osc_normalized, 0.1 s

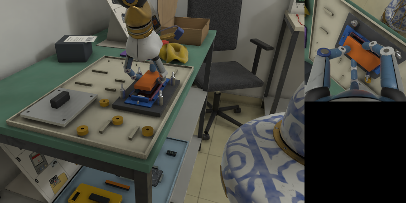R 388 -271 925, -10 -39 -91, 22 89 -41, 40, tips 0 -22 143, 28 11 145, -29 11 146. Base. Camera 326 355 1208, 8 -86 -51, -100 -9 -1

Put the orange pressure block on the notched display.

[-0.002, 0.004, -0.014, 0.000, 0.000, 0.000, 0.65, 0.000, 0.000, 0.000, 0.000, 0.000, 0.000, 0.000, 0.000, 0.000, 0.000, 0.000, 0.000]
